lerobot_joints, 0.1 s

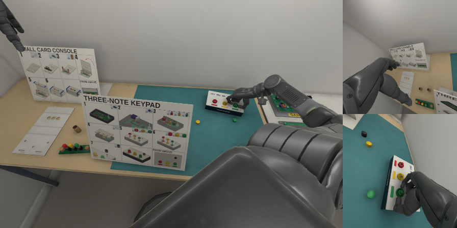R joints -34 61 31 72 103 -57 -66, 276 -634 35, 0 0 -100, 94 35 0, 16, tips 16 25 107, 17 68 107, 6 45 62, -10 42 56, -22 42 51. L joints 88 1 -33 65 27 -109 31, 601 59 467, 0 0 -100, -100 0 0, 96, tips 15 12 123, 21 -106 124, 4 -106 125, -13 -107 122, -28 -104 102. Torso joints 360. Base. Head -35 52. Camera 54 -46 643, 50 -35 -79, -57 -82 0
{"right_j1.pos": -34.3, "right_j2.pos": 61.3, "right_j3.pos": 31.0, "right_j4.pos": 72.4, "right_j5.pos": 103.4, "right_j6.pos": -56.6, "right_j7.pos": -65.6, "right_grip.pos": 17, "right_thumb_x.pos": 15.6, "right_thumb_y.pos": 25.3, "right_thumb_z.pos": 106.7, "right_index_x.pos": 17.3, "right_index_y.pos": 68.3, "right_index_z.pos": 107.3, "right_middle_x.pos": 6.4, "right_middle_y.pos": 44.9, "right_middle_z.pos": 62.4, "right_ring_x.pos": -9.9, "right_ring_y.pos": 41.7, "right_ring_z.pos": 56.0, "right_little_x.pos": -21.9, "right_little_y.pos": 41.5, "right_little_z.pos": 50.8, "left_j1.pos": 88.1, "left_j2.pos": 1.1, "left_j3.pos": -32.9, "left_j4.pos": 65.2, "left_j5.pos": 26.9, "left_j6.pos": -108.5, "left_j7.pos": 30.7, "left_grip.pos": 100, "left_thumb_x.pos": 15.1, "left_thumb_y.pos": 12.0, "left_thumb_z.pos": 123.1, "left_index_x.pos": 21.1, "left_index_y.pos": -105.7, "left_index_z.pos": 124.2, "left_middle_x.pos": 4.0, "left_middle_y.pos": -106.2, "left_middle_z.pos": 125.3, "left_ring_x.pos": -12.5, "left_ring_y.pos": -106.9, "left_ring_z.pos": 121.5, "left_little_x.pos": -28.1, "left_little_y.pos": -104.4, "left_little_z.pos": 102.2, "t1.pos": 360.5, "forward.pos": 0.0, "left.pos": 0.0, "turn_left.pos": 0.0, "pan.pos": -35.1, "tilt.pos": 52.3}

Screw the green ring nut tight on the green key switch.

{"right_j1.pos": -18.5, "right_j2.pos": 65.1, "right_j3.pos": 18.5, "right_j4.pos": 59.0, "right_j5.pos": 108.6, "right_j6.pos": -72.8, "right_j7.pos": -90.0, "right_grip.pos": 17, "right_thumb_x.pos": 15.5, "right_thumb_y.pos": 25.4, "right_thumb_z.pos": 106.8, "right_index_x.pos": 16.3, "right_index_y.pos": 68.3, "right_index_z.pos": 107.3, "right_middle_x.pos": 6.4, "right_middle_y.pos": 44.4, "right_middle_z.pos": 62.7, "right_ring_x.pos": -10.0, "right_ring_y.pos": 41.5, "right_ring_z.pos": 55.9, "right_little_x.pos": -21.5, "right_little_y.pos": 41.6, "right_little_z.pos": 50.8, "left_j1.pos": 88.2, "left_j2.pos": 1.1, "left_j3.pos": -32.9, "left_j4.pos": 65.2, "left_j5.pos": 26.9, "left_j6.pos": -108.5, "left_j7.pos": 30.7, "left_grip.pos": 100, "left_thumb_x.pos": 15.1, "left_thumb_y.pos": 12.0, "left_thumb_z.pos": 123.1, "left_index_x.pos": 21.1, "left_index_y.pos": -105.7, "left_index_z.pos": 124.2, "left_middle_x.pos": 4.0, "left_middle_y.pos": -106.2, "left_middle_z.pos": 125.3, "left_ring_x.pos": -12.5, "left_ring_y.pos": -106.9, "left_ring_z.pos": 121.5, "left_little_x.pos": -28.1, "left_little_y.pos": -104.4, "left_little_z.pos": 102.2, "t1.pos": 360.5, "forward.pos": 0.0, "left.pos": -0.1, "turn_left.pos": 0.0, "pan.pos": -35.1, "tilt.pos": 52.3}
